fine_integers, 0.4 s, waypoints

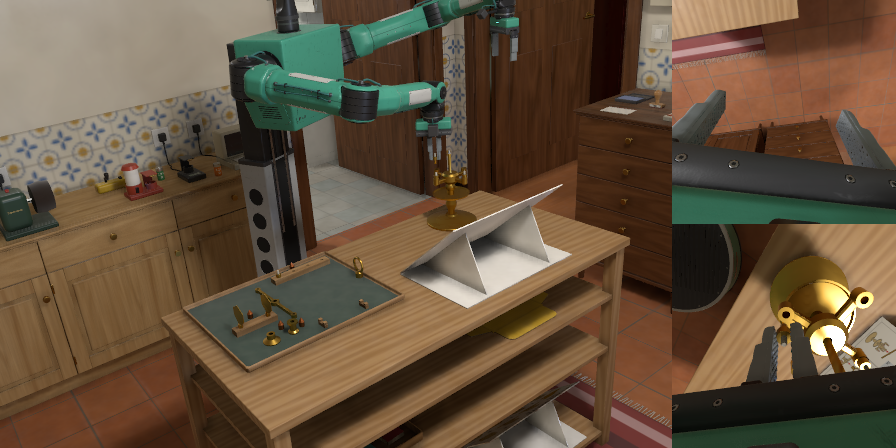R 508 109 218, 1 0 -100, 91 41 1, 14. L 623 419 483, 0 0 -100, -77 64 0, 110. Base. Camera 1443 -1739 902, -54 74 -40, 83 55 -10
50819,10944,21763,17074,26317,81,1351,62314,41946,48328,13276,-28437,-59,11000,0,0,0

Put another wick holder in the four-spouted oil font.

51000,11511,19718,17049,26383,-35,0,62322,41975,48312,13276,-28439,-69,11000,5,7,-2
